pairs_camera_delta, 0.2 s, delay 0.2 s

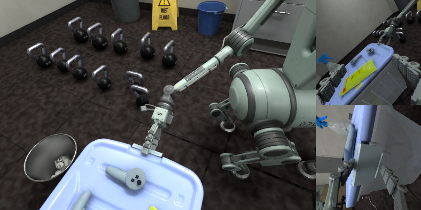R -34 170 623, -35 89 -31, 18 39 90, 72. L 195 284 282, -73 -36 58, 67 -23 71, 116. Camera 967, -6 -65 -76

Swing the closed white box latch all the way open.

R: position x=+8 y=-12 z=+15 rotation rx=+2.4 ry=+0.8 rz=-1.1 grip=-6 | L: position x=+0 y=+0 z=+0
